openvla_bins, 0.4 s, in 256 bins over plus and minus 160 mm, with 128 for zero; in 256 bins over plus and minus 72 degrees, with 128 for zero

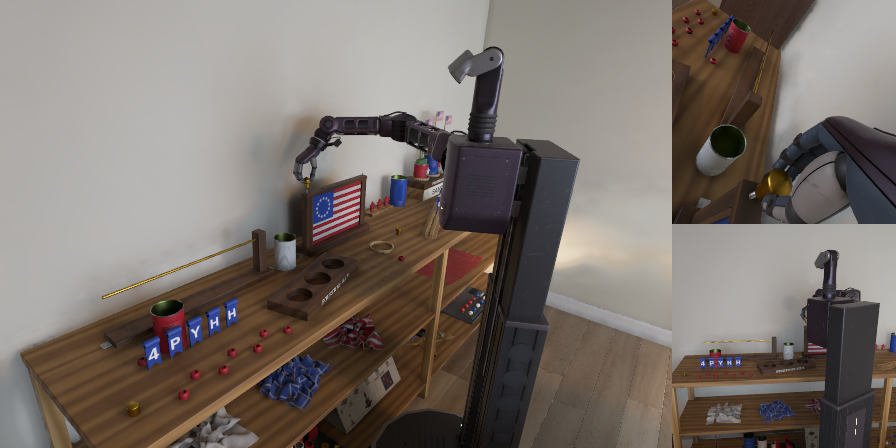R -103 -159 1511, 1 93 36, -86 19 -47, 19, tips 12 24 104, 17 57 105, 3 56 105, -11 51 102, -23 54 92. Base. Camera 701, 3 -93 -37

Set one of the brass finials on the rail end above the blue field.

129 134 130 127 129 126 13 128 128 128 128 128 128 128 128 128 128 128 128 128 128 128 128 128 128
